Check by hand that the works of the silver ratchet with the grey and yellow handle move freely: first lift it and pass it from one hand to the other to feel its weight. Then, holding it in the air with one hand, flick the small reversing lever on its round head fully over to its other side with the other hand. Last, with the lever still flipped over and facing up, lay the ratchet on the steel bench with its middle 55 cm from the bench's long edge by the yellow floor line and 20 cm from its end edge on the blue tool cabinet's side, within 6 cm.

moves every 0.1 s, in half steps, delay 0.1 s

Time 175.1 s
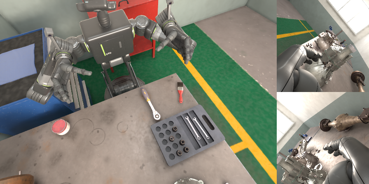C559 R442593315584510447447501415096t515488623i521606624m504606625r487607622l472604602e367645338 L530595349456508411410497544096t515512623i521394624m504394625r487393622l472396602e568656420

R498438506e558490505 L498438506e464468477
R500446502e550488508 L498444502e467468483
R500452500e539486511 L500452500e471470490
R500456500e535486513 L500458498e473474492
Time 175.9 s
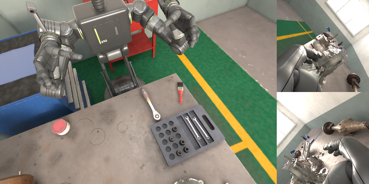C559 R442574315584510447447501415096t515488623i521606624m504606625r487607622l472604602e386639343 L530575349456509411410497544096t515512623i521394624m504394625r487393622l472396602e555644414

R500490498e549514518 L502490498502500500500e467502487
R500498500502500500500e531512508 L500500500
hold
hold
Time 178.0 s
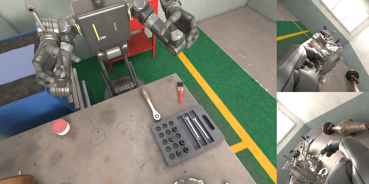C559 R443575314584512447447499415076t515501624i524590625m506593625r490540566l479539560e392642345 L529578348450512414414503550076t515498624i521408626m504407625r488407622l472404606e551648416

R511524483499500514500t500506500i500496500m500495500 L488550495498528474500t500487500i500511500m500512500r500512500l501515502
R514526481499500516500t500504500i500497500m500496500 L488548497498528472500t500489500i500511500m500512500r500512500l500514501
R514530479499500518500t500503500r500500499l500500499 L488548497498528474500t500491500i500505500m500505500r500505500l500510500
R516534477497500518500t501513499i499493499m500493499r500500497l500500498 L488548495498528474500t500498500i500505500m500505500r500505500
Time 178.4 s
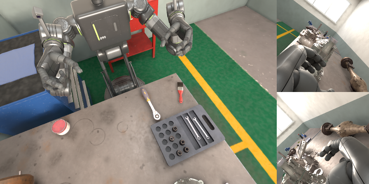C559 R446581309582522447447493415055t515512624i524582626m506582625r490540566l479539560e389645346 L526590347437523426429520567043t515482624i521424626m504425625r488425622l473421609e553658428

R516536475496500520500t500503500i500498500m500498500r500500499l500501500 L486550495498530474500t500498500r500502500l500503500
R516534475498500520500t500498500i500501500m500501500r500500501l500500501 L486550495500528474500t500498499i500504499
R516534477498500520500 L486548495498528474500t501489498i500507499m500504499
R516534479498500520500m500501500 L486546495498528474500t500498500i500502500m500501500
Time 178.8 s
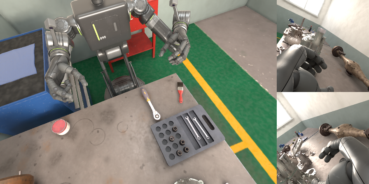C559 R449588304579531447449485415047t515517624i523579625m506579625r490540565l479539559e387647347 L524600346429534438446531579037t515479624i521428625m504428625r488427622l473425609e554660434

R516534479496500520500e484502503 L486548497498528474500t500502501i500498501
R514534481497500518500t500499500 L484548497498528472500t499505501m500498500
R513536485498500520500 L484550495498528472500i500498500m500499500
R513534487498500520500 L484548495500528472500
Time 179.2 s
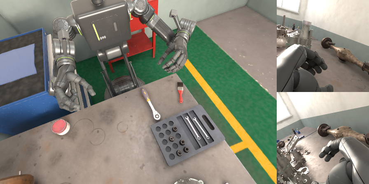C559 R453597299573542446452476416052t515514624i523580625m506580625r490540566l478539560e384648348 L520612345426548454473541587035t515478624i521428626m504428625r488427622l473425609e555660438

R511534489498500520500 L484548495500528474500
R511534491498498520500 L484548495498530474500
R509534493498500520500 L482548495498530472500
R508536495496500520500 L482548495498528472500
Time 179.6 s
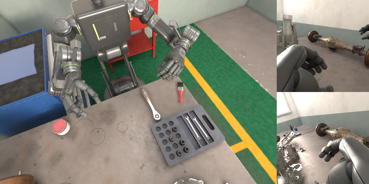C559 R455605296566552446456468416052t515514624i523580625m506580625r490540566l478539560e383648349 L518623345428562469500544590035t515478624i521428625m504428625r488427622l473425609e555659436

R508536499496500520500 L484548495498528472500
R508534501498500520500 L482548495498528474500
R508534503498500520500e490498499 L482548495498528474500
R506536504499500518500 L482550495500528472500
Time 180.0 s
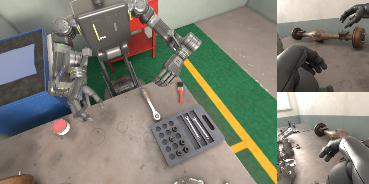C559 R457613296558560445461461416052t515513624i523580625m506580625r490540566l478539560e381649349 L514634344436575482526543586035t515478624i521428625m504428625r488427622l473425609e555658432

R504536506498500520500 L482548497498528472500
R503534510498498520500 L482548497498528474500
R501534512498498520500 L482548497498528474500
R501536512498500520500 L482548495498528472500
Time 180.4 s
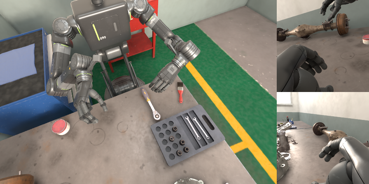C559 R458621297550567445468455417052t515513624i523580625m506580625r490540566l478539560e380650350 L512645343449586492551537578035t515478624i521428625m504428625r488427622l473425609e553656427

R503536512498500520500 L480548494498528472500
R503536514496500520500 L480550496500528472500
R503534514497500518500 L480550496500528474500
R503534514499500518500 L482550497498528474500
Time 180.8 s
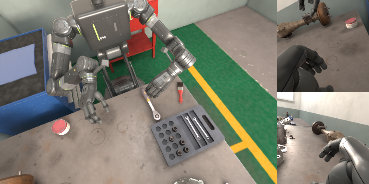C559 R458628299541572444473451417052t515513624i523580625m506580625r490540566l478539560e379651351 L509655342464593500569527567035t515478624i521428625m504428625r488427622l473425609e552655423

R503530512499500518500 L482548497498528474500
R501524510499500516500e496498500 L482548499498528472500
R501522508499500512500e496498500 L482546499498526474500
R499516508499500510500 L482540499498524478500
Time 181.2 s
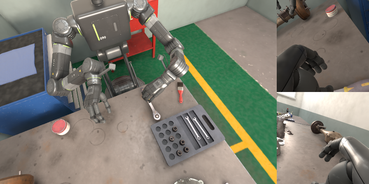C559 R458636301531576443480446418052t515513624i523580625m506580625r490540566l478539560e379652351 L506667341485599504587511549035t515478624i521428625m504428625r488427622l473425609e548653417

R501514508499500508500 L486534499499518482500
R502508506 L490522499499512488500
R502504504500500502500 L496512500499508492500
hold
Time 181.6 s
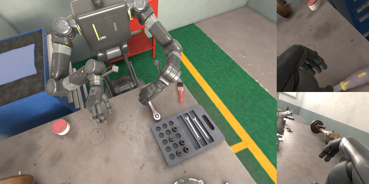C559 R458639302527577443483445418052t515513624i523580625m506580625r490540566l478539560e379652351 L504674341497600505592501538035t515478624i521428625m504428625r488427622l473425609e546652414

hold
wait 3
R500496504 L498496504
hold
hold
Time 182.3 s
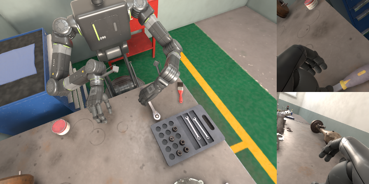C559 R458639302527577443483445418052t515513624i523580625m506580625r490540566l478539560e379652351 L504674341498600504593500537035t515478624i521428625m504428625r488427622l473425609e546652414

R498496502
hold
Lt500499500i500501500r500501500
R500498502 L504504502t500498500r500504500l500504500
L508514501t501491498i500505499m500502499
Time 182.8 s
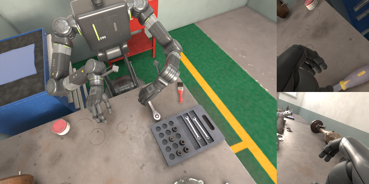C559 R458638302527577443483445418052t515513624i523580625m506580625r490540566l478539560e379652351 L504674341498600504593500537034t515478624i521429625m504428625r488428622l473426609e546652414

L512530499500498500500t500497500i500503500m500503500r500502500l500502500
L516546497t500494499i500503500m500501500r500501500l500501500
L516552499500498500500t501488497i500506499m500503500
L512550501t500500501i500501500m500501500
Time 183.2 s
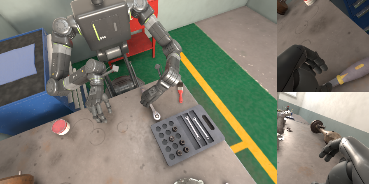C559 R458638302527577443483445418052t515513624i523580625m506580625r490540566l478539560e379652351 L507683340498600505592500538022t516469623i521434625m504430625r488431622l472429609e546655416

L504540502t499506501i500498500
L500530502498500500500t499509502i500496501
L500516502
hold
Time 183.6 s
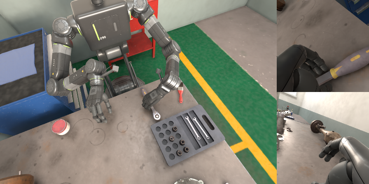C559 R458638302527577443483445418052t515513624i523580625m506580625r490540566l478539560e379652351 L507689340498600504592500538028t515474624i521432625m504431625r488431622l472429609e545658418

L500500502
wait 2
Lt500496500i500504500m500503500r500503500l500503500
Lt500495500i500506500m500504500r500505500l500505500
Lt500495500i500506500m500504500r500505500l500505500
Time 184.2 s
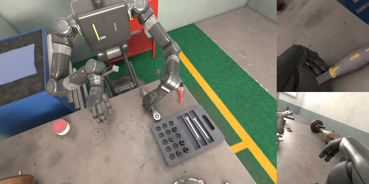C559 R458638302527577443483445418052t515513624i523580625m506580625r490540566l478539560e379652351 L507690340498600504592500538023t515472624i521435626m504434625r488434622l472432609e545658418

Lt500496500i500506500m500504500r500505500l500505500
Lt500496500i500506500m500504500r500505500l500505500
Lt500496500i500506500m500504500r500505500l500505500
Lt500496500i500501499m500504500r500505500l500505500
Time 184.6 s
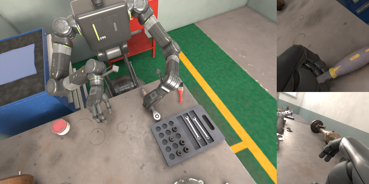C559 R458638302527577443483445418052t515513624i523580625m506580625r490540566l478539560e379652351 L507690340498600504592500538014t515468624i521440626m504438625r488439622l472437609e545658418

Lt500501500m500504500r500501500l500506500
Lm500504500l500506500
Lt501490497i500507498m500501499r500502499l500503500
Lt503474491i499514496m500504498r500504499
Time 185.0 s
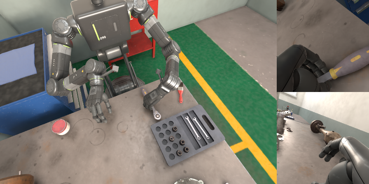C559 R458638302527577443483445418052t515513624i523580625m506580625r490540566l478539560e379652351 L507690340498600504592500538012t515468625i521441625m504441625r488441622l472445609e545658418

Lt505462482i499519493m500507496r500505498
Lt505462480i499521491m500509495r501506498l501501499
Lt505463481i498522490m501510495l501503499
Lr501507497
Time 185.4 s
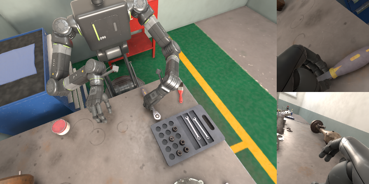C559 R458638302527577443483445418052t515513624i523580625m506580625r490540566l478539560e379652351 L507690340498600504592500538008t516465624i525442626m504441625r488441622l473444609e545658418

hold
Lm500509496
hold
R502498502 L500492504
R504500502 L500482504
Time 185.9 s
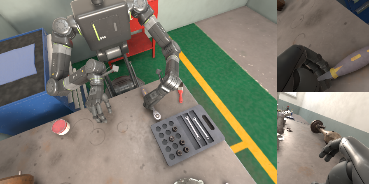C559 R458638302527577443483445418052t515513624i523580625m506580625r490540566l478539560e379652351 L507690340498600504592500538009t516466624i526443625m504442625r488442622l473445609e545658418

R508500505 L500466502i493522489
R510502507 L498446498
R511502507 L497438490498494502500
R513506507 L496436476498484504500
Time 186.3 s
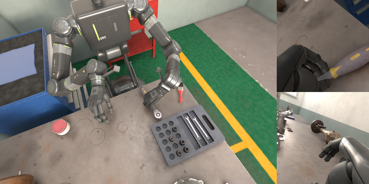C559 R460639302527577443483445418052t515513624i523580625m506580625r490540566l478539560e381653351 L507683340498600504592500539008t517465624i523442626m504442624r488443621l473447609e546655417

R519506508 L495446463498478506500
R523508510 L495458456495474508500t503463481i497524489r501503499
R525508508 L496470454493472508500
R527510510 L494472453493472508500
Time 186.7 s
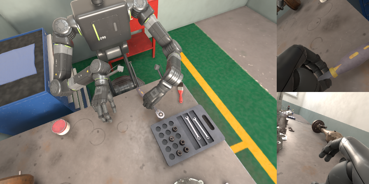C559 R464641304527577443483445418052t515513624i523580625m506580625r490540566l478539560e386654352 L506675332493600501585505553008t517465624i522441626m504442624r488443621l473447609e544653413

R531512512 L494474451493472508500
R533512513e526502500 L494476453493472508500
R535514513 L494476453493470508500
R535512513 L496476454493470508500
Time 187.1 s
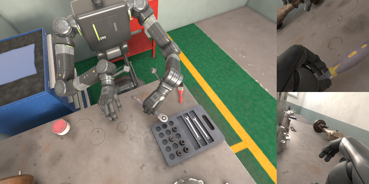C559 R471644305527577443483445418052t515513624i523580625m506580625r490540566l478539560e392655352 L505670321488599495572512568008t517464624i521440626m504442624r488444621l473447609e541652409

R533514513 L494476453493472508500
R531512510 L494474453493472508500t502464481i499526488
R529510510 L494474453493470508500
R525510510 L494476453493470508500
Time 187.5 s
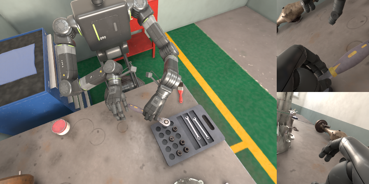C559 R478647307527577443483445418052t515513624i523580625m506580625r490540566l478539560e398656353 L504667311484598489556518581008t516464624i520441626m504442624r488444621l473447609e538651406

R523508510 L493478457494474506500
R519506508 L495478461496476506500
R517504507 L495480465496480506500
R511504507 L496482474496482504500
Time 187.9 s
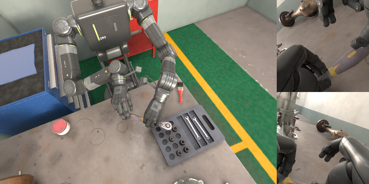C559 R483649308527577443483445418052t515513624i523580625m506580625r490540566l478539560e402657354 L503663302482597483539523589008t516464624i520441626m504442624r488444621l473447609e534649402

R510502505 L495486482496486504500
R508500505 L497488488498490502500
Re502494496 L498492494
L498492498498498500500
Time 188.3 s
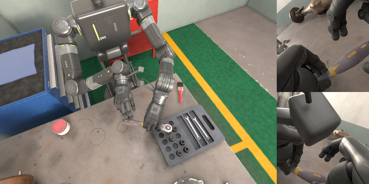C559 R485650309527577443483445418052t515513624i523580625m506580625r490540566l478539560e403657354 L502662297482596479530525592008t516464624i520441626m504442624r488444621l473447609e532649401

R498498502 Lt502465482r500502499
hold
L500492504
R500500502
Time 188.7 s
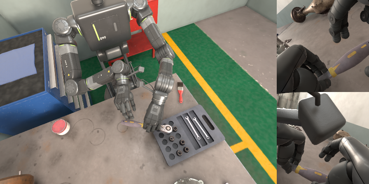C559 R485650309527577443483445418052t515513624i523580625m506580625r490540566l478539560e403657354 L502662297482596479530526592008t515464624i520441626m504442625r488443621l473447609e532649401

R502508494500498502500
R505518486498496502500
R508530475498496502500
R512540469
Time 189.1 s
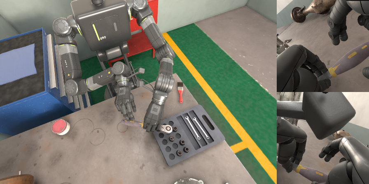C559 R486653307527577443485444418052t515513624i523580625m506580625r490540566l478539560e402658354 L502662297482596479530526592008t515464624i520441626m504442625r488443621l473447609e532649401

R514540471498498500500
R512534477
R509524483
R505518488
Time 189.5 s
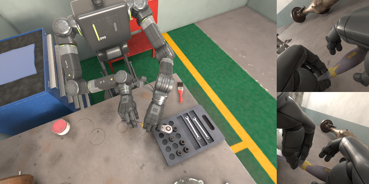C559 R489661300527577442486444418052t515513624i523580625m506580625r490540566l478539560e402659356 L502662297482596479530526592008t515464624i520441626m504442625r488443621l473447609e532649401

R502508494 Li500526487r500502500
R500502500
hold
Lr500504499
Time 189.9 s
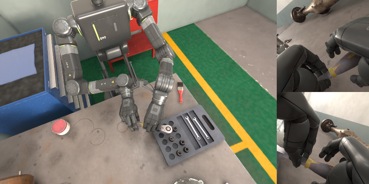C559 R489663299528577442486444418052t515513624i523580625m506580625r490540566l478539560e403659356 L502662297482596479530526592008t515464624i520441626m504442625r488443622l473447609e532649401

Rt500501500i500499500
Rt500505500i500495500m500495500
R500494504e500494494
R500494506t500505500i500495500m500495500
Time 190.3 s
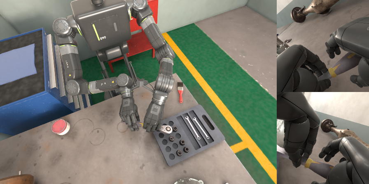C559 R489663299528577442486444418047t515516624i523577625m506578625r490540566l478539560e403659356 L502662297482596479530526592008t515465624i520441626m504442625r487443622l473447609e532649401

Rt500504500i500495500m500495500
Rt500504500i500495500m500495500
Rt500504500i500495500m500495500
Rt500504500i500495500m500495500
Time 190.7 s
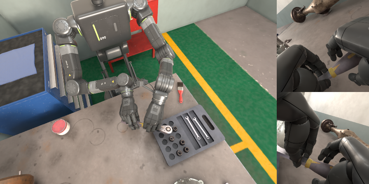C559 R490663300528577442486444418037t515520624i523572625m506572625r490540566l478539560e403659355 L502662297482596479530526592008t515465624i520441626m504442625r487443622l473447609e532649401

Rt500504500i500495500m500495500
Rt500504500i500495500m500495500 Lt502465482i499527487m501508497
Rt500504500i500495500m500495500
Rt500504500i500495500m500495500
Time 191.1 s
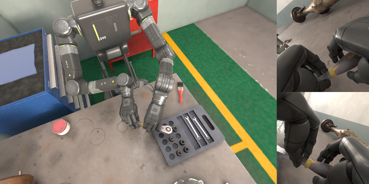C559 R490663300528577442486444418025t515525624i524566626m506565625r490540566l478539560e403659355 L502662297482596479530526592008t515465624i521441626m504442625r487443622l473447609e532649401

Rt500504500i500494500m500495500
Rt499500500i500499500m500495500
Rm500495500
Rt500512497i499493498m500496498r500500499l500500499
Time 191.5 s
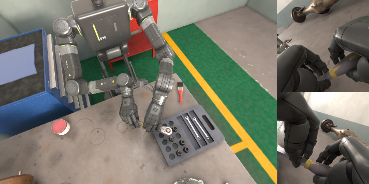C559 R490663300528577442486444418021t515526625i524563626m506560626r490540566l478539560e403659355 L502662297482596479530526592008t514465624i522442626m505442625r487442622l473447609e532649401

Rt502527491i498485495m500491495r500500497l501500497 L500496502t502475490i498517493m500505498r500504499
Rt505539483i497479492m499485491 Lt500494499i499504499m500501500r500501500
Rt505538482i496479491r500500497l501501497 Lt500501500i500499500m500499500r500499500l500499500
Rt505538483i496478491m499486493r500500497l501501497 Lt500501500i501498500m500498500r500498500l500498500
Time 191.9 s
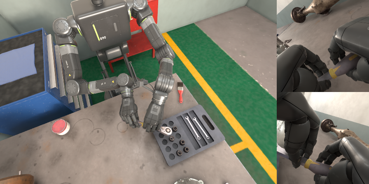C559 R490663300527577442486444418014t515530624i524562626m505555623r490541562l479539557e403659355 L502662297482596478530526592012t514468625i521441626m505441625r487442622l473446609e532649401

Ri496477491m500489494 Lt500500499i501498500m500497500r500497500l500497500
Rt505537483r500501497l500500498 Lt500501499i500497500m500497500r500497500l500497500
Rl500500498 Lt500505499i500494500m500494500r500492500l499491500
Lt500510500i499490500m500490500r501491499l499485501
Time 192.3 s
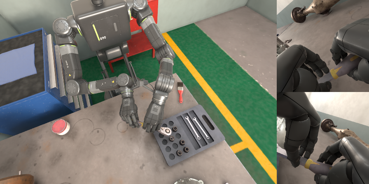C559 R489663300527577443486444418013t514530624i522561626m505554623r490542559l479540554e403659355 L502661297482596478530526592016t514470624i522439626m505438625r487439622l473443609e532649401

Rt506538482i498478490r500501498l500501498 Lt501508500i499492500m499493500r500492499
Lt501503500l500492500
Lr500498500l500497500
hold
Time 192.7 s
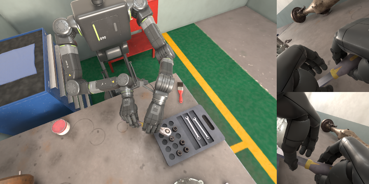C559 R490663300527577442487444418012t514530624i521561626m505554623r490544557l478541552e403659355 L502661297482596479530526592032t515477624i521430626m504430625r487430621l472428609e532649401

Rm501491495r500499499l500501499 Ll500499500
hold
L500494504
L506486504
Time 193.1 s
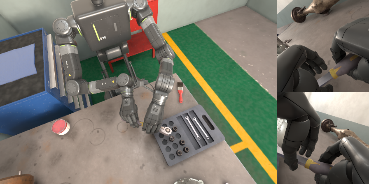C559 R490663300527577442487444418011t514531624i521560625m507554623r490544556l478542551e403659355 L502661297482596479530526592032t515477624i521430626m504430625r488429622l472428609e532649401

L514472505
L528458506498500504500
L540454507495502510500
L552468506488502519500
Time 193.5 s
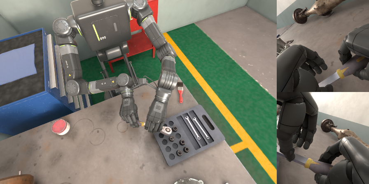C559 R489663299527577442486444418011t514531624i521560625m507554623r490544556l478542551e403659355 L507655298479595477529528591032t515477624i521430626m504430625r488429622l472428609e535646401

L560484505482504529500
L564498503479504532500
L558502501479504532500
L552504500482502531500
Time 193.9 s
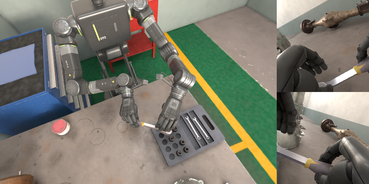C559 R490663300527577442487444418011t514531624i521560625m507554623r490544556l478542551e403659355 L519653297459585467524546586032t515477624i521430626m504430625r488429622l472427609e538650405

L542502499484502525500
L530502500489502517500
L516500501493502511500
L506500502496500506500
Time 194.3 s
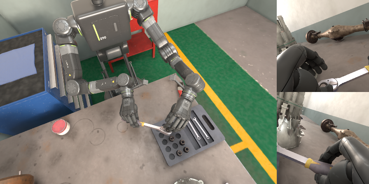C559 R490663300527577442487444418011t514531624i521560625m507554623r490544556l478542551e403659355 L526653296447575460518556581032t515477624i521430626m504430625r488429622l472428609e538652406

hold
L498496502500500500500
hold
hold
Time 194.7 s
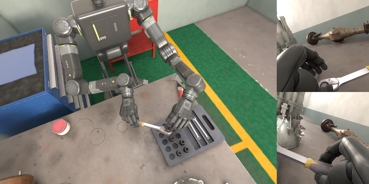C559 R490663300527577442487444418011t515531624i521560625m507554623r490544556l478542551e403659355 L526653296446574460517556581032t515477624i521430626m504430625r488429622l472428609e538652406

hold
hold
hold
L498496504
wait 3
Lt508496501i500494500m500498501
Lt533480496i501477500m500482504r499492502l500498500
Lt549461482i504450489m500460502r498475502l497490500
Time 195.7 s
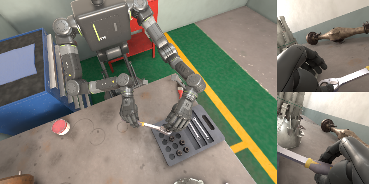C559 R490663300527577442487444418011t515531624i521560625m507554623r490544556l478542551e403659355 L526653297446574460517556581034t527472625i521421626m504425627r487428622l472427609e538652406

Lt543445465i505441477m500431484r496446491l492471493
Lt513441456m501437474r496443481l490462484
Lt491455465i502480485r498459480l492465479
Lt492478481i501493494r499482487l496483488
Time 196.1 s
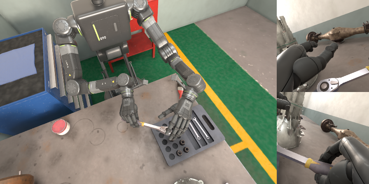C559 R490663300527577442487444418011t515531624i521560625m507554623r490544556l478542551e403659355 L526653297446574460517556581033t565406580i526363604m504351607r483366608l462388596e538652406

Lt495494495i498503503m500501500l499494495
Lt497510508i493525518m499525516r500513509l500503503
Lt489524514i490558526m499578515r503554517l503529514
Lt479538511i493574518m501599479r506590491l511566502
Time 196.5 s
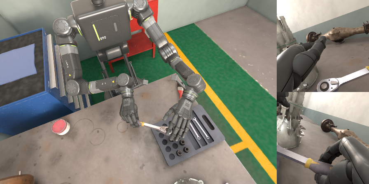C559 R490663300527577442487444418011t515531624i521560625m507554623r490544556l478542551e403659355 L526653297446574460517556581009t556408584i519387621m503382623r484380616l462390597e538652406

Lt468545498i499566504m502574455r506579457l515572472
Lt474534495i502538496m502530460r503542448l510546458
Lt485520494i501514497l506513467
Li500505499m501502493l503501488
